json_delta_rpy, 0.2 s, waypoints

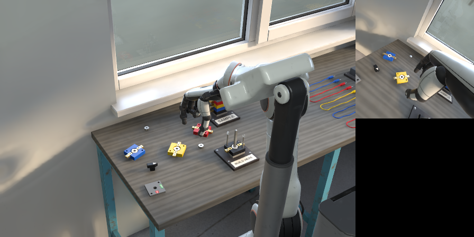R 608 -77 130, -2 18 -98, 99 16 1, 45, tips 22 20 176, 21 112 178, 9 62 105, -14 57 94, -31 56 84. Base. Camera -514 641 1128, 70 -41 -59, -50 -86 0

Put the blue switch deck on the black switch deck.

{"arm": {"position": {"x": 28.2, "y": 43.5, "z": -13.7}, "rotation": {"roll": 0.6, "pitch": -0.9, "yaw": 2.5}, "thumb": {"thumb_x": 0.2, "thumb_y": -0.4, "thumb_z": 0.0}, "index": {"index_x": 0.0, "index_y": 0.3, "index_z": 0.0}, "middle": {"middle_x": 0.0, "middle_y": 0.0, "middle_z": 0.1}, "ring": {"ring_x": 0.0, "ring_y": -0.1, "ring_z": 0.0}, "little": {"little_x": 0.2, "little_y": 0.0, "little_z": 0.1}}, "base": {"forward": 0.0, "left": 0.1, "turn_left": 0.0}}
